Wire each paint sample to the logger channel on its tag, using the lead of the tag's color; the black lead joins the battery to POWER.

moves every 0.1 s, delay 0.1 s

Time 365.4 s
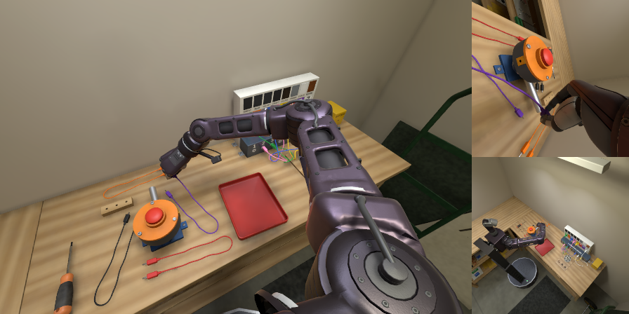C546 R452619347468589532430500428001t513529604i514549605m506538553r491536547l482535543e540559332 E463546

hold
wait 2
B499495500
B498486500
B496477500
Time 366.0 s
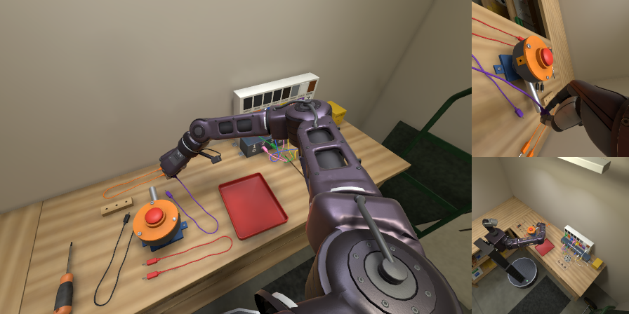C546 R452619347468589532430500428001t513529604i514549605m506538553r491536547l482535543e541559332 E463546

B494468500
B493461501
B492454501
B490449500
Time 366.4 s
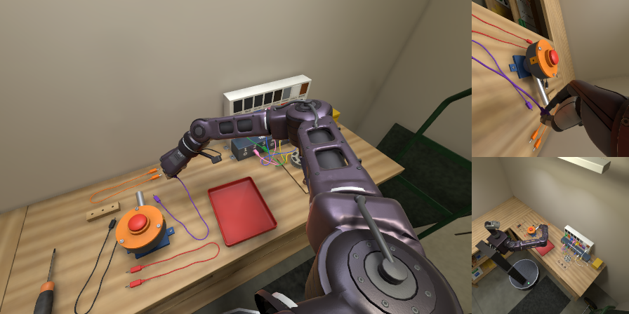C546 R452619347468589532430500428001t513529604i514549605m506538553r491536547l482535543e541559332 E463546

B490446500
B490443501
B490441503
B489444500
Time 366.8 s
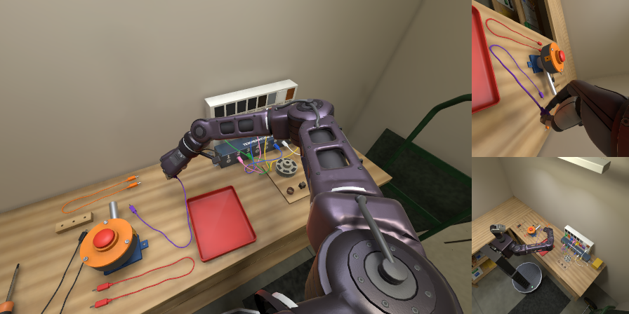C546 R456620346469590532430501428001t513529604i514549605m506538553r491536547l482535543e550559331 E463546

B489446497
R503508512 B491452500
B493459501
B495467501
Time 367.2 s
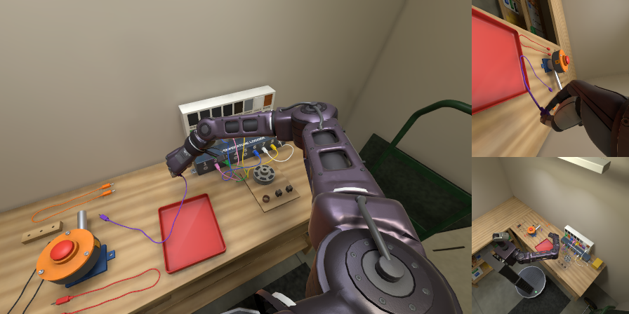C545 R456620351467589532430500429001t513529604i514549605m506538553r491536547l482535543e547561336 E463546

B496474500
B497483500
B498492500
hold
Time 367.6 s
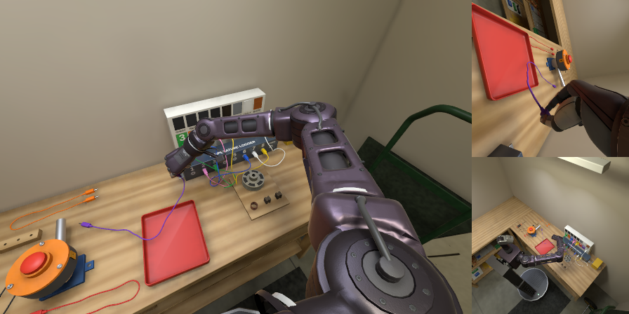C545 R456620350467589532430500428001t513529604i514549605m506538553r491536547l482535543e548561336 E463546

hold
hold
hold
hold
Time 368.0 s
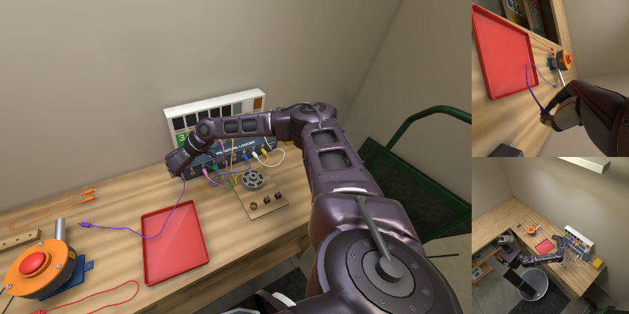C545 R457620350468589532430501428001t513529604i514549605m506538553r491536547l482535543e549561336 E463546

hold
hold
hold
R514502508500502500500
